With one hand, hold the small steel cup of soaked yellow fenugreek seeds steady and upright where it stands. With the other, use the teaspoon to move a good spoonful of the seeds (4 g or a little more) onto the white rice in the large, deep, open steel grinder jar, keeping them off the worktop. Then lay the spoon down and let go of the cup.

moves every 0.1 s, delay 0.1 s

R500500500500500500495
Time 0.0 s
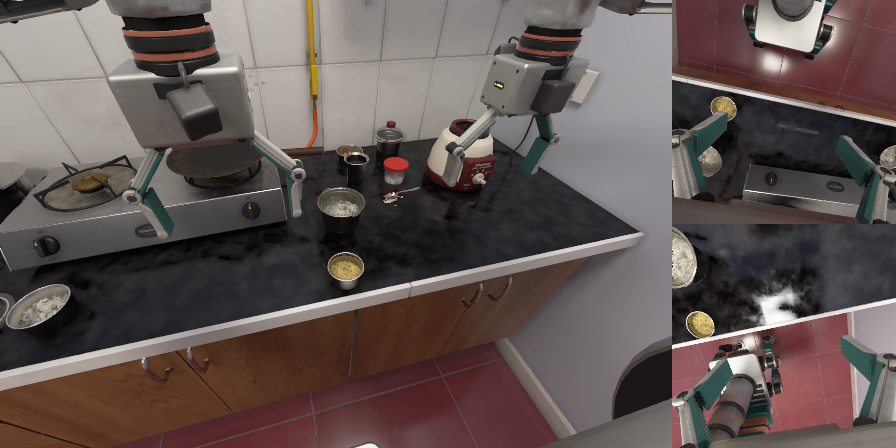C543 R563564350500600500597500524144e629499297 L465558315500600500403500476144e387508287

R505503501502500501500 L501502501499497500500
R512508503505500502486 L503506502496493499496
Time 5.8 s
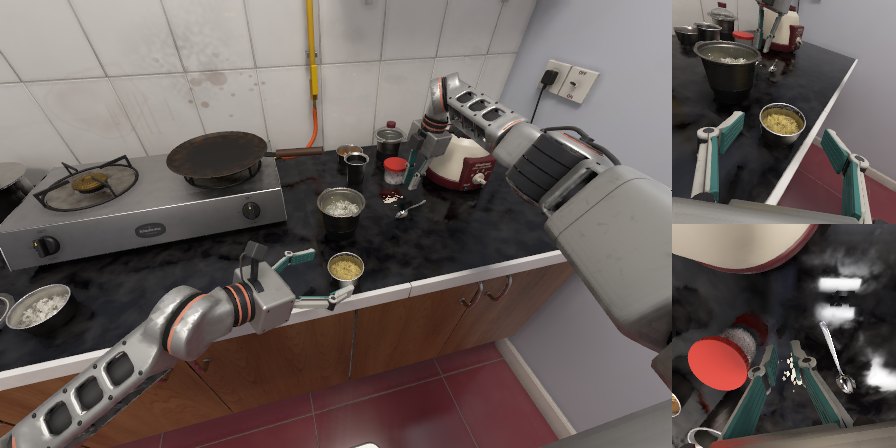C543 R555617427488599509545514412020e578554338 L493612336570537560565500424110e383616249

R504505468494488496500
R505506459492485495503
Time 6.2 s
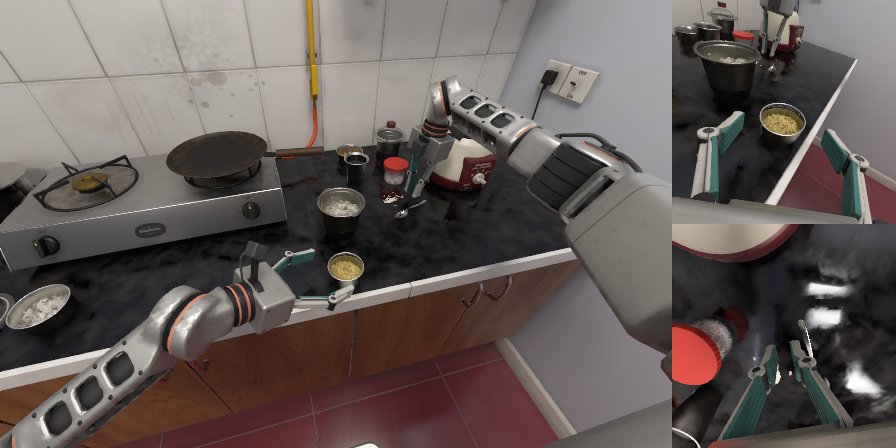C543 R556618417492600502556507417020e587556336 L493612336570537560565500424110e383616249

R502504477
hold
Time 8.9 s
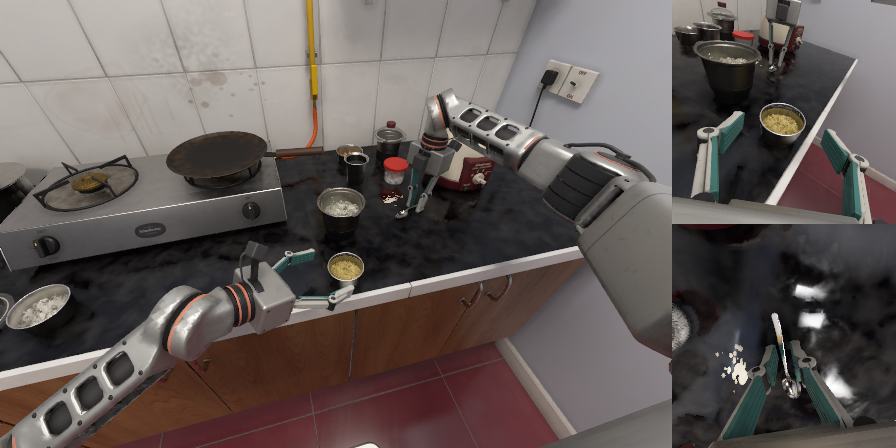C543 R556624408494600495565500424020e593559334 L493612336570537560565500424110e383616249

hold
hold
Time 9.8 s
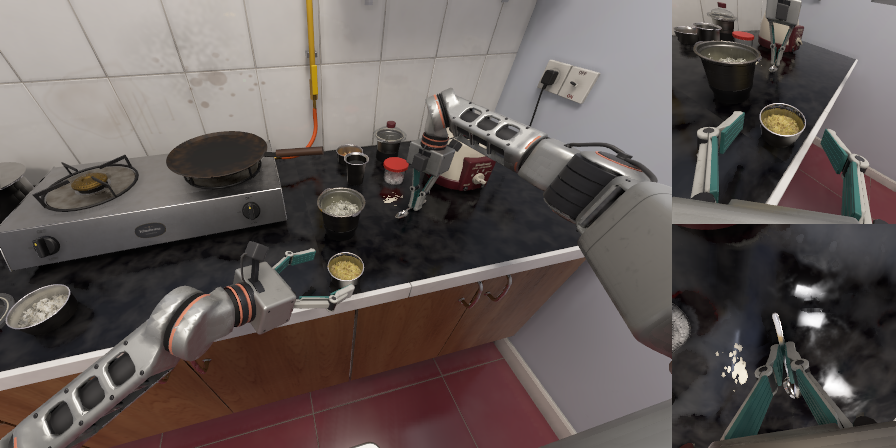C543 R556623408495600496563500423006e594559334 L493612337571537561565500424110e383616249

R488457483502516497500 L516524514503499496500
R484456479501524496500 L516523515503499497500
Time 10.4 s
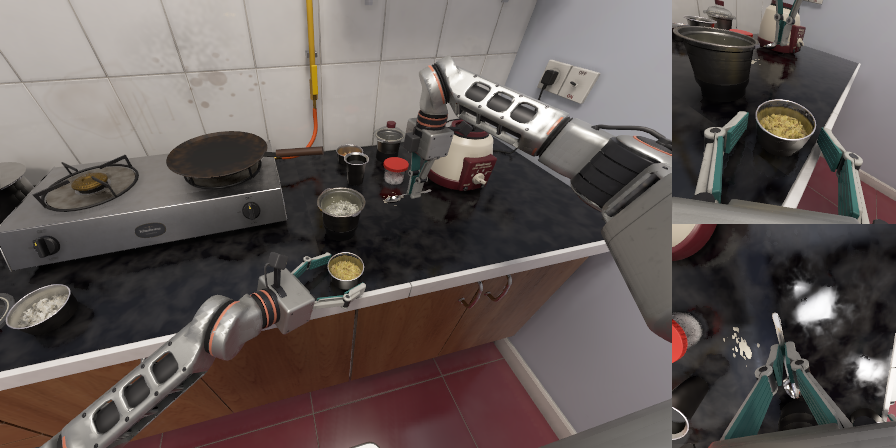C543 R549605399500600501528500404006e600553332 L501622343572531562566500425097e392621248

R482490479500538494500e493487503 L505502504501500500474
R482490479499538494500e490487504
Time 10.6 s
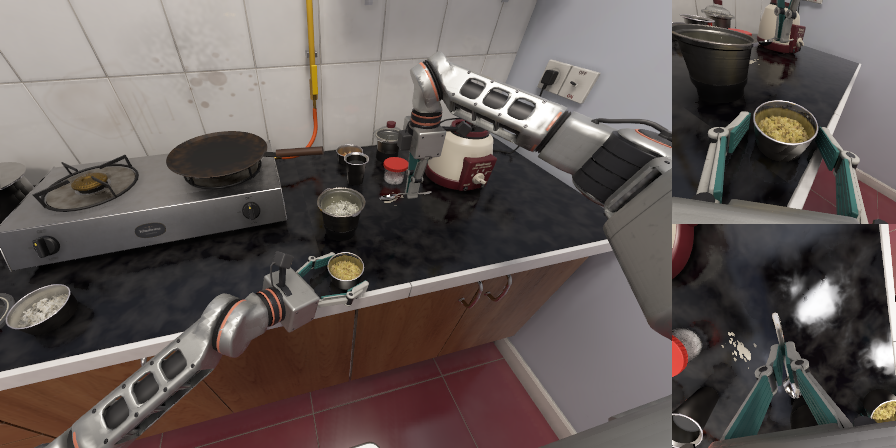C543 R546603395504600500507500400006e600551333 L502623344572531562566500424091e394622249

R483491478499538494500e490486504
R483491479498538494500e487485505
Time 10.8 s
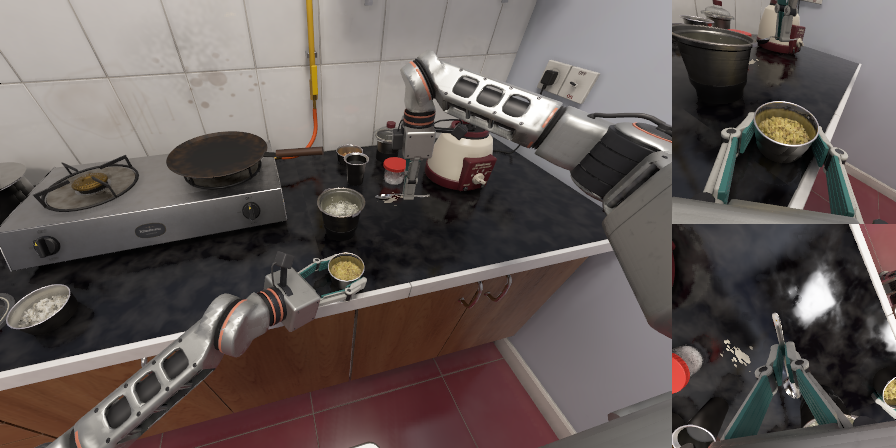C543 R543602392507600499486500401006e598549333 L503623345572531563566500425075e394622249

R483492479498538494500e486485505
R482491479497538495500e485485505 L500501500500500500491
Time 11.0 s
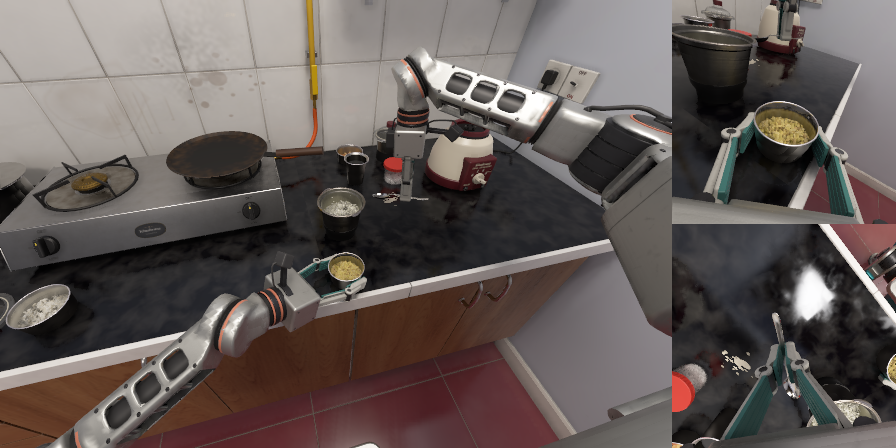C543 R541600388510599496465500406006e596546334 L503623345572531563566500425075e394622249

R483491479496538495500e484487505
R483491479496539495500e485490504
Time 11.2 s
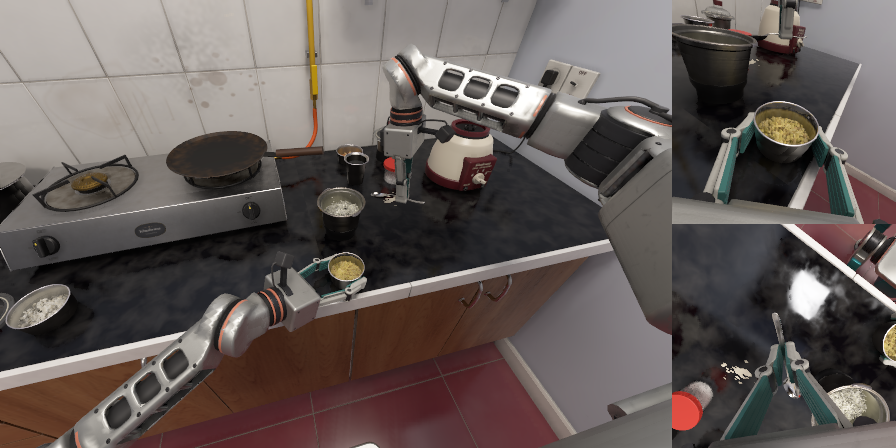C543 R538599385512599493446500416006e594544335 L503622345572530563566500425075e394622249

R482491479495538495500e486491503
R482491478495538496500e490494502
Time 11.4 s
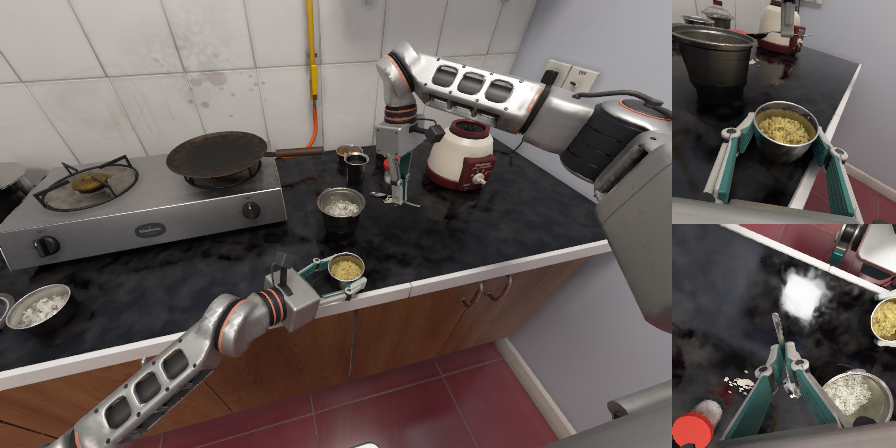C543 R535597382512598488429500430006e592542336 L503623345572530563566500425075e394622249

R482491478494538497500e492499502
R482491479494538497500e493501502
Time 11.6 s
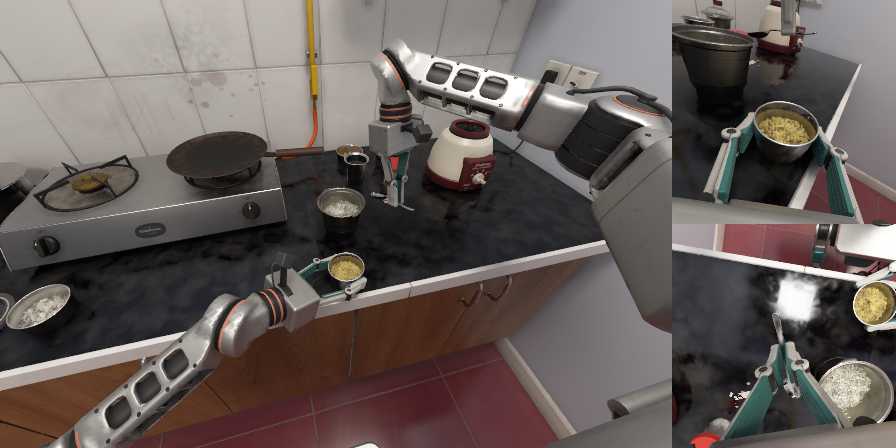C543 R532596378511598482416500446006e589541336 L503623345572530563566500425075e394622249

R482492480493538498500e496502501
R482493481492538498500e495506502
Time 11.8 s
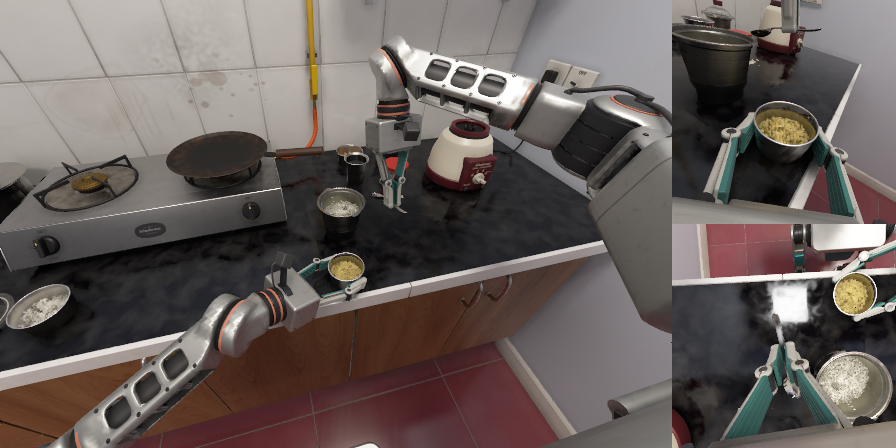C543 R529594375508597477406500465006e588541336 L503622345572530563566500425075e394622249

R482493482491538499500
R482494483489537500500
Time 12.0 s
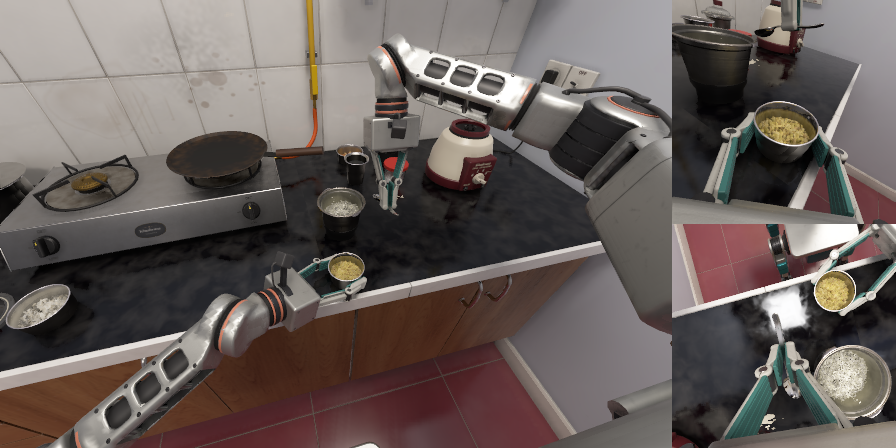C543 R526593372504596472401500486006e588541336 L503623345572530563566500425075e394622249

R482495484488537501500
R482496485487536502500
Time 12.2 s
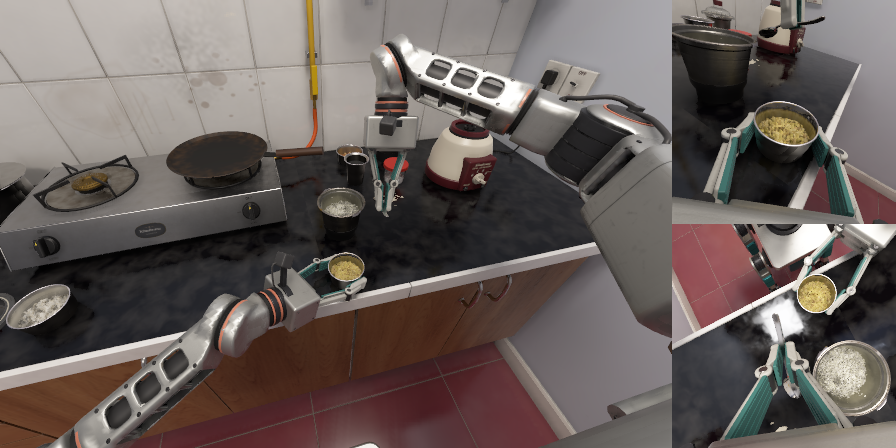C543 R523592369497594466400500507006e588544337 L503623345572530563566500425075e394622249

R483496486487536503500
R483496486487536505500
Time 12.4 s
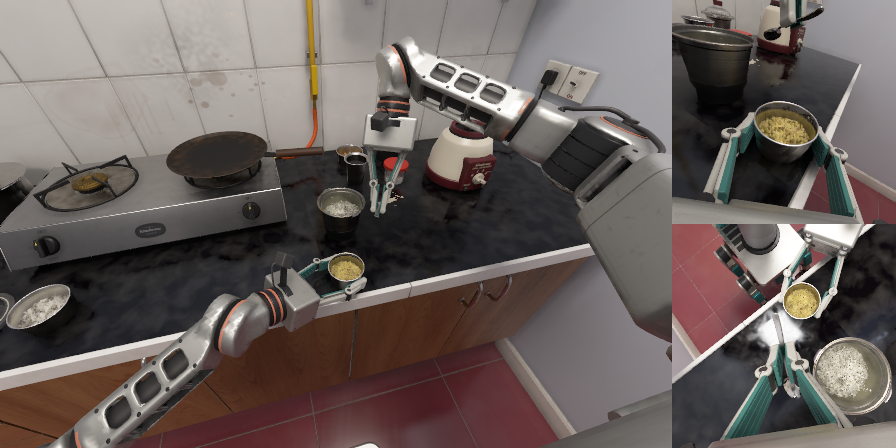C543 R520592366489591461404500527006e588548336 L503623345572530563566500425074e394622249

R483496487488536506500
R482496487489536507500e514552487
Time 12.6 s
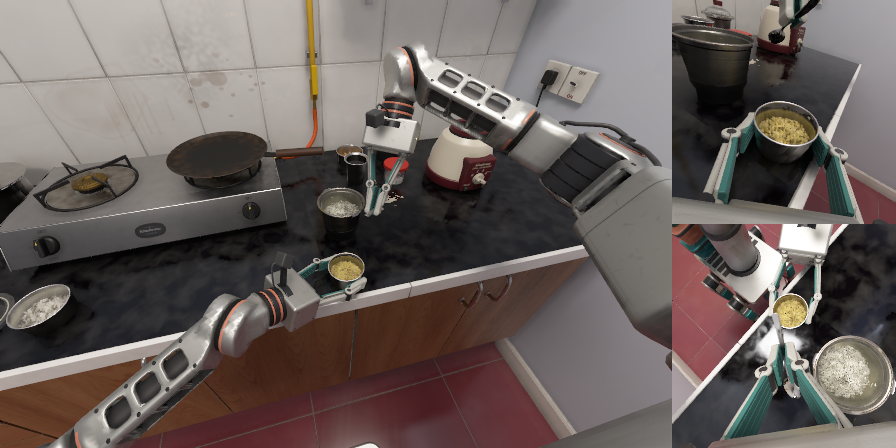C543 R517591364478588458411500546006e590553336 L503623345572530563566500425074e394622249

R482496487489536508500
R482497487490536509500
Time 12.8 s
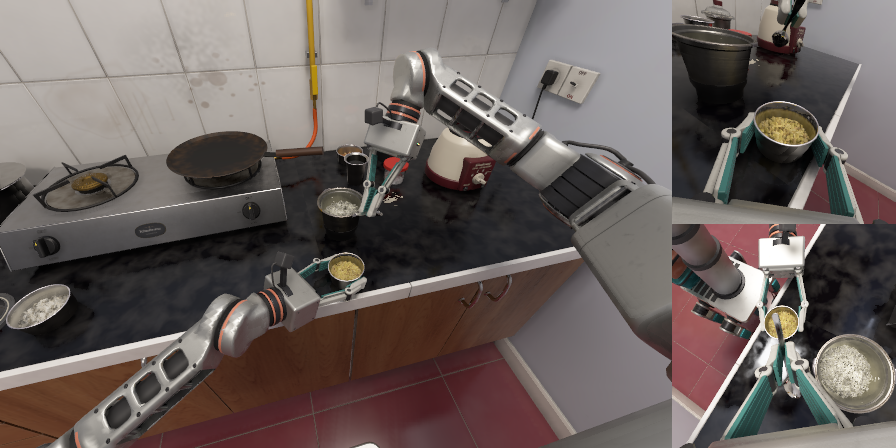C543 R514590362466585459422500563006e592561334 L503623345572530563566500425074e394622249

R482497488491537511500
R483496489492537512500
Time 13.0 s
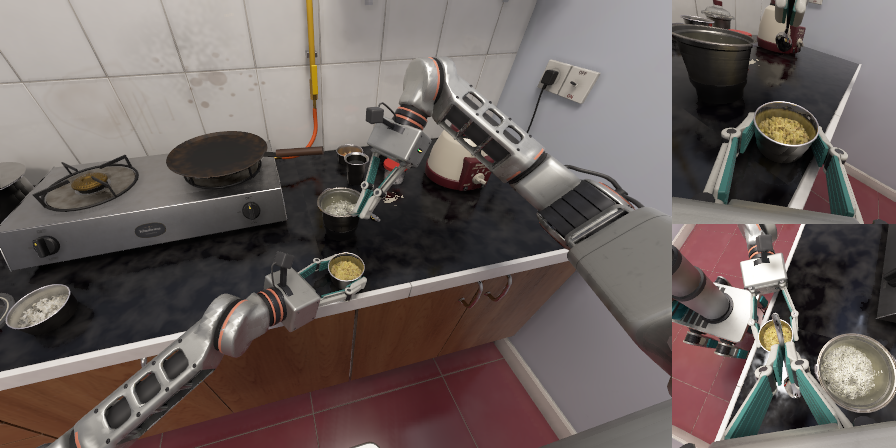C543 R511590360454581463437500577006e594570331 L503623344572530563566500425074e394622249

R483496489493537512500
R483496490494536513500
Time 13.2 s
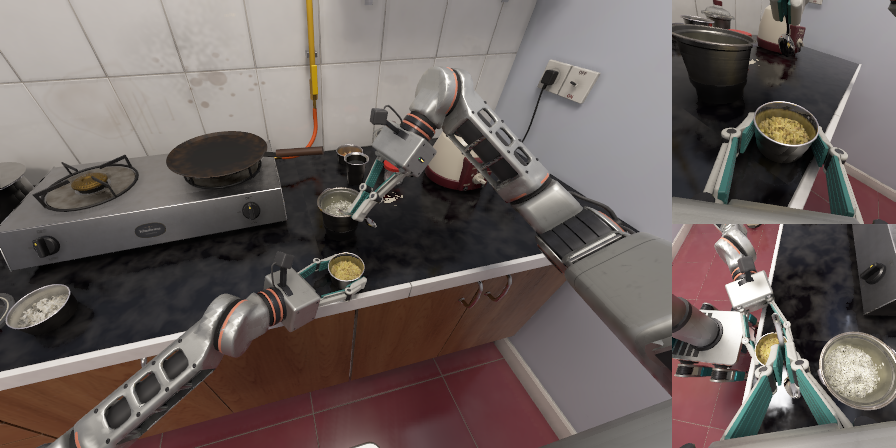C543 R508589358442576471454499589006e596580326 L503623345572530563566500425074e394622249

R483496489495536513500e492562460
R483496490497536514500
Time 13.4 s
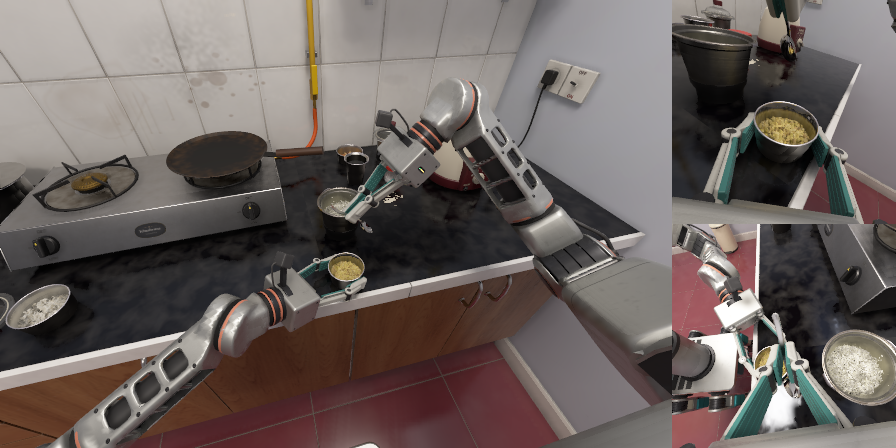C543 R505589356432571481473499596006e597590321 L503623345572530563566500425074e394622249

R483497490498536514500
R484500491500536514500e486554450
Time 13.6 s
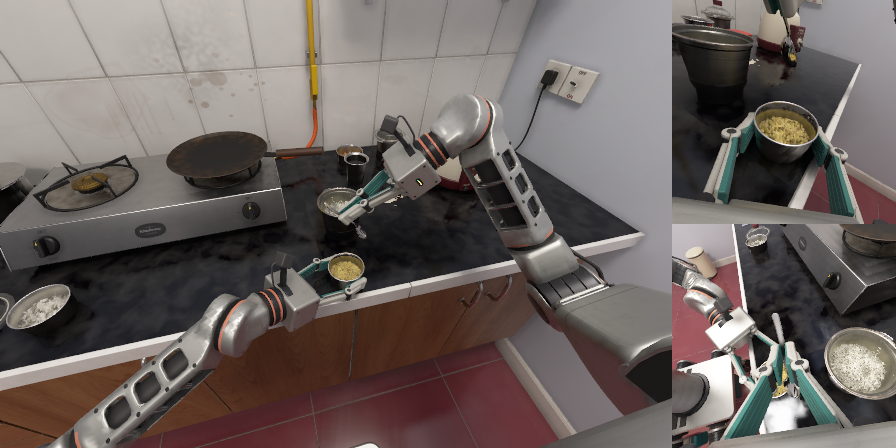C543 R502588355424565495493499600006e595600314 L503623345572530563566500425074e394622249

R484503491501536515500e488550446
R485508492503535515500
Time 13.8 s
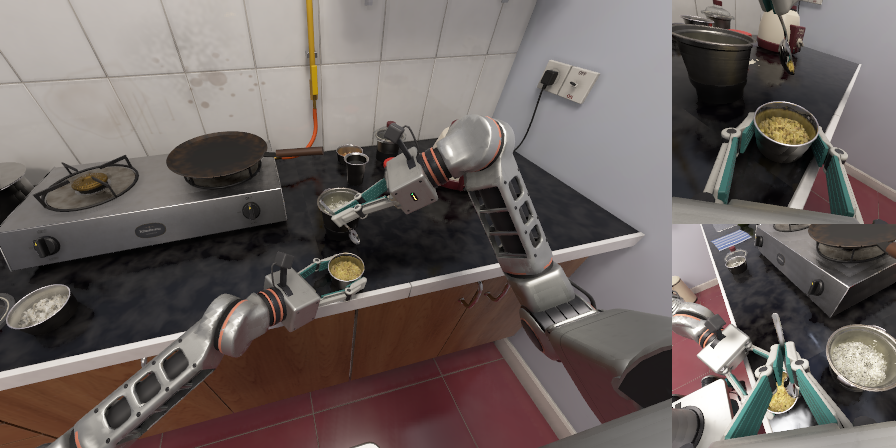C543 R500588353420559511513500599006e592609306 L503623345572530563566500425074e394622249

R486512492504533515500
R490513494504528512500e499530446
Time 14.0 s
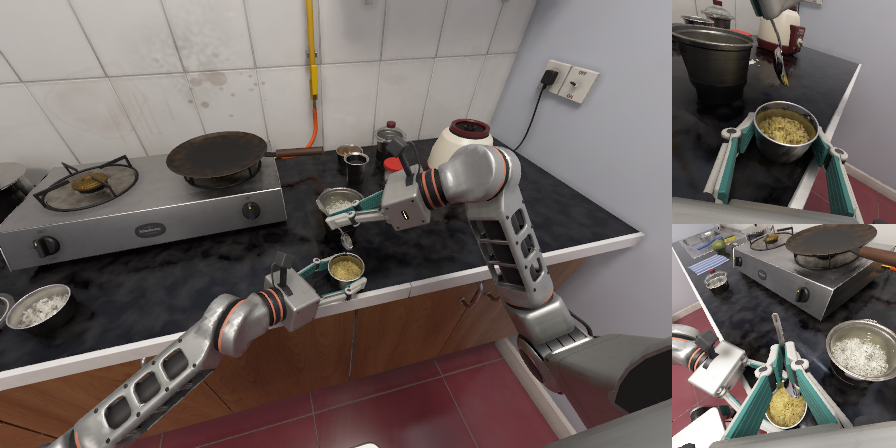C543 R497590352419552528533500595006e590617297 L503623345572530563566500425074e394622249

R493511496504521509500e533504471
R496507497503513505500e543489492
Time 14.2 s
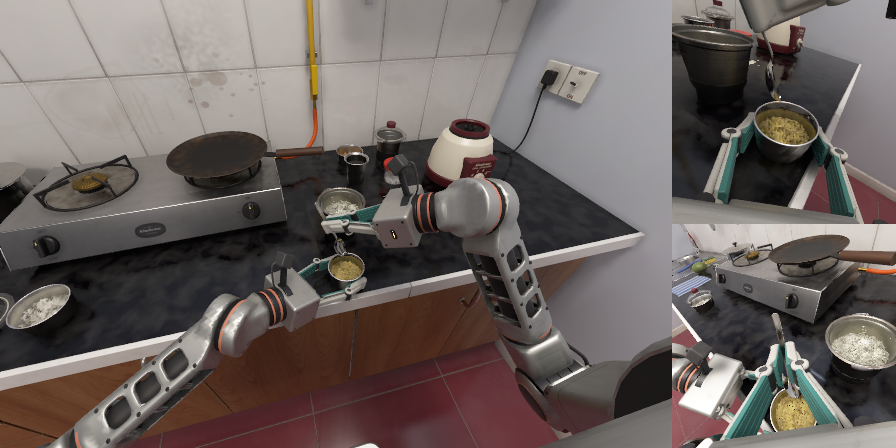C543 R495592351422546542547500588006e588624287 L503623345572530563566500425074e394622249

Re531489500
hold
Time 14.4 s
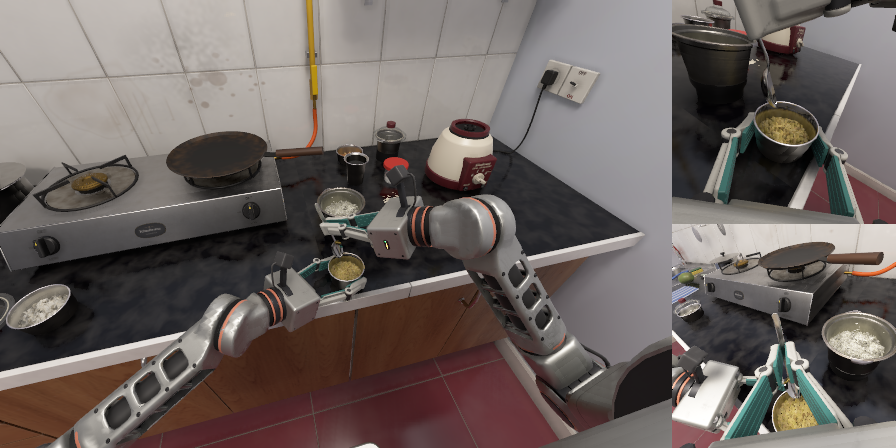C543 R495593351424543549554500584006e595623285 L502623345572530563566500425074e394622249

hold
hold
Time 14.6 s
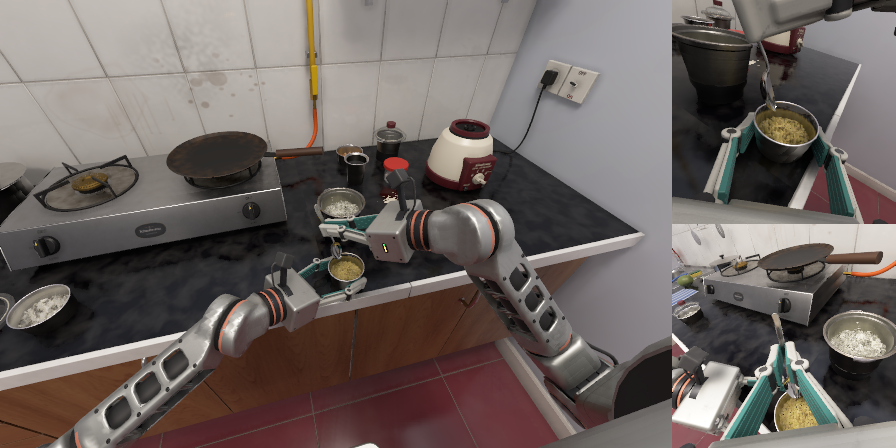C543 R495594350424542549554500584006e598622285 L503623345572530563566500425074e394622249

hold
R501506500501500501500
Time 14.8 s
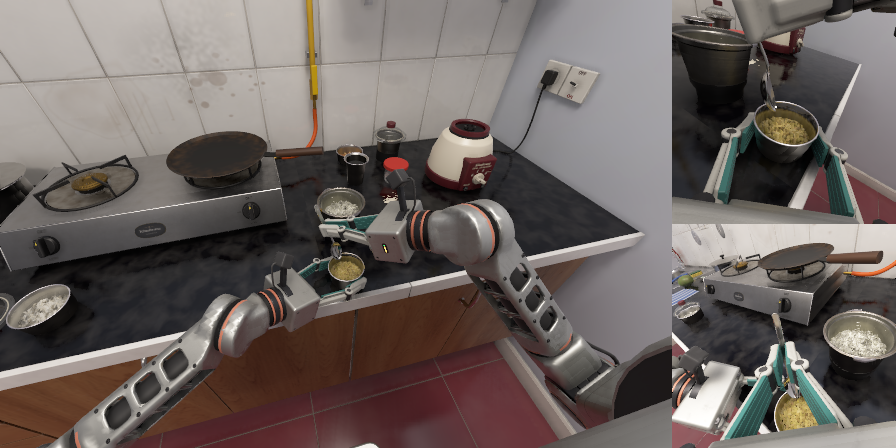C543 R494594350424542549554500584006e598622285 L503623345572530563566500425074e394622249

R501513500501500502500
R502521499502500504500
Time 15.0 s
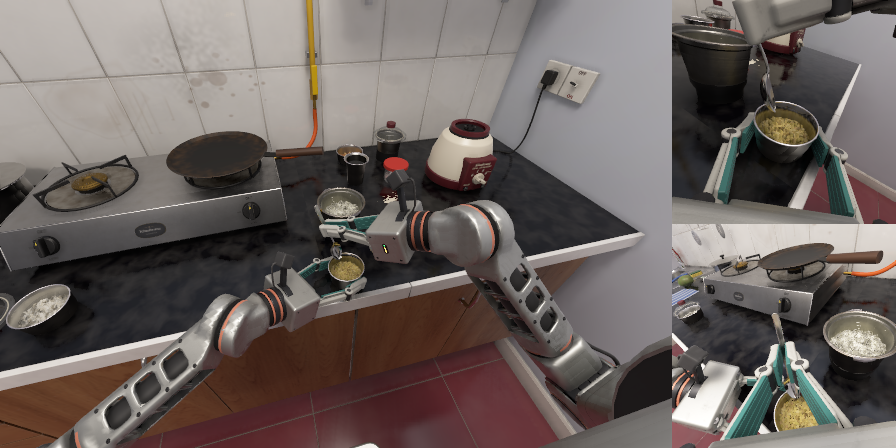C543 R495594350424542549554500584006e598622284 L503623345572530563566500425074e394622249

R502524498502500504500e498515461
R503525498502500503500e498514463
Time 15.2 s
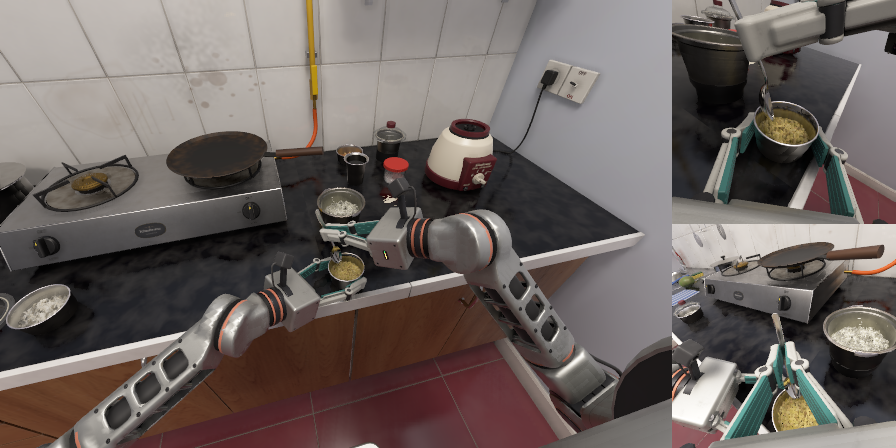C543 R495598350423540549554501584006e599623280 L503623345572530563566500425074e394622249

R503522498e499509473
R501519499499500497500
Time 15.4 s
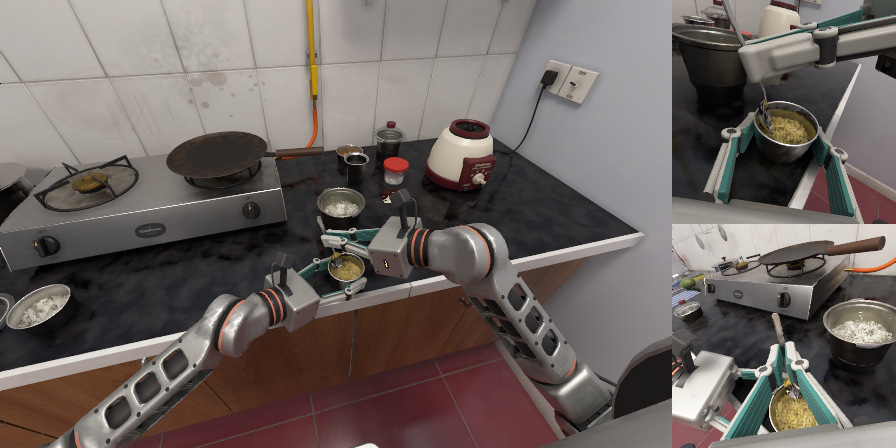C543 R495602350422538550554501584006e598626274 L503623345572530563566500425074e394622249

R500514500496500494500e506494512
R498511499493500489500e527471546
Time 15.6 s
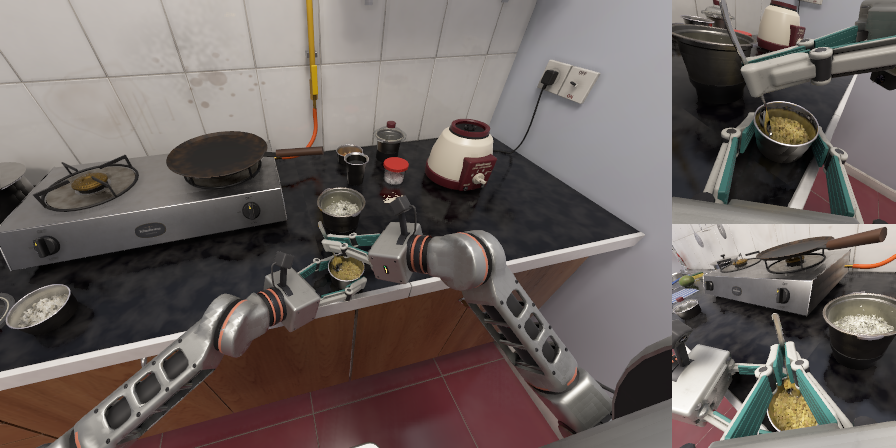C543 R495605349422539549554500584006e598627270 L503623345572530563566500425075e394622249

R500509499491500486500e540451569
R504508499489500483500e536445573
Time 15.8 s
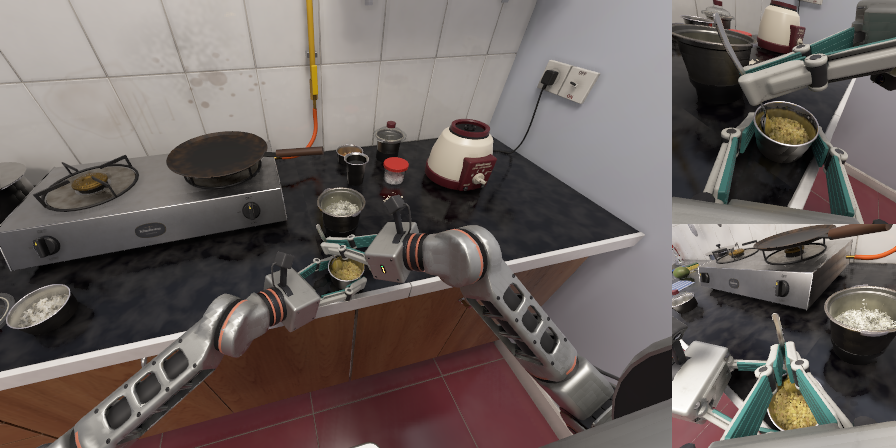C543 R495606349425545548554500584006e600625275 L503623345572530563566500425075e394622249

R507508499488500482500e520452564
R508508498488500482500e504460553
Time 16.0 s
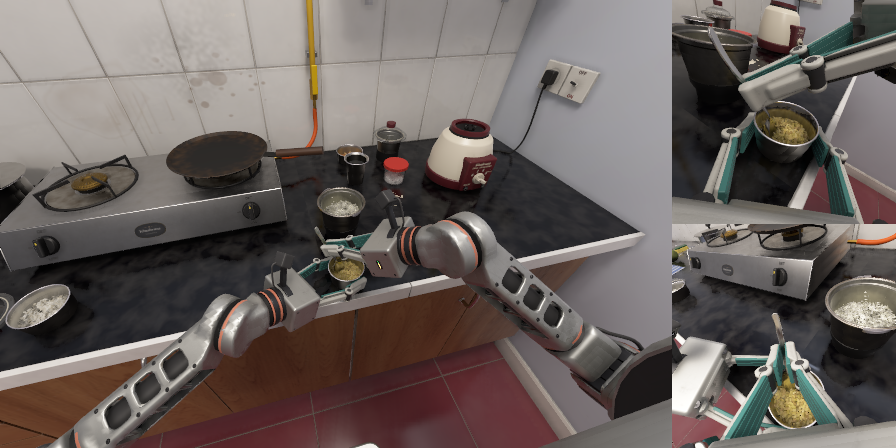C543 R495607349430555545554500584006e607616287 L503623344572530563566500425075e394622249

R507508498488500482500
R503507499489500482500
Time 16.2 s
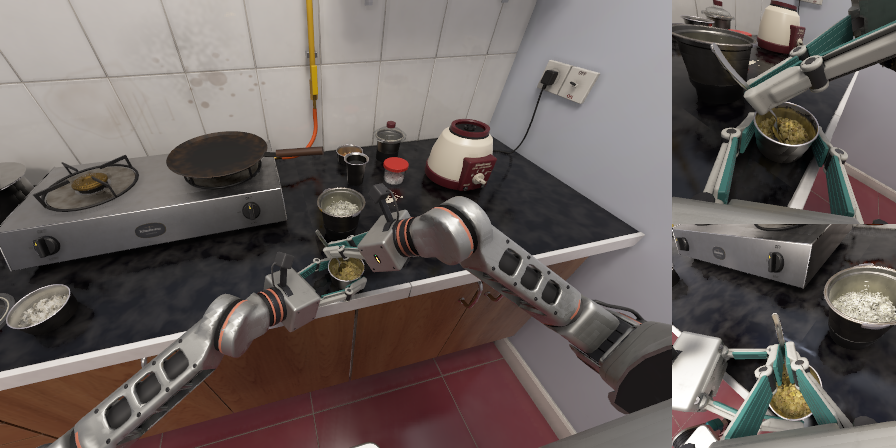C543 R496609349436564541554500584006e609609296 L503623345572530563566500425075e394622249

R500505501489500482500
R497503502489500482500
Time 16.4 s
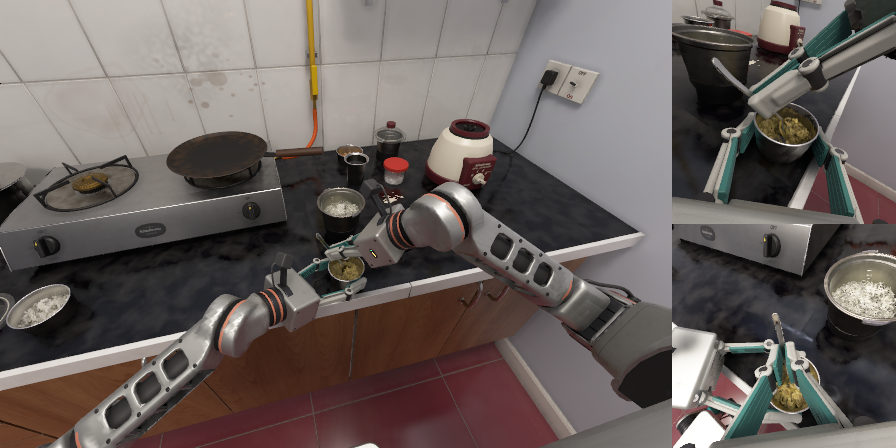C543 R497610349442573537554500584006e607604303 L503623345572530563566500425075e394622249

R495502504488500483500
R494501504488500483500
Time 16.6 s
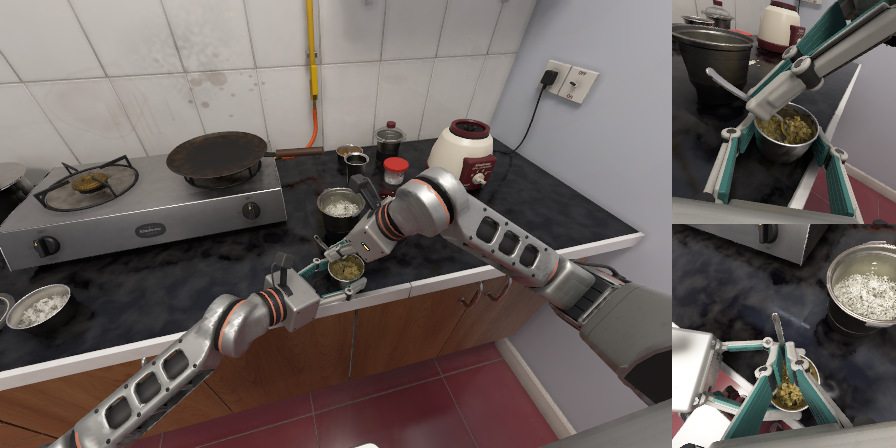C543 R496611349450580533554500584006e603599311 L503623345572530563566500425075e394622249

R493500505489500483500
R493499505489500482500
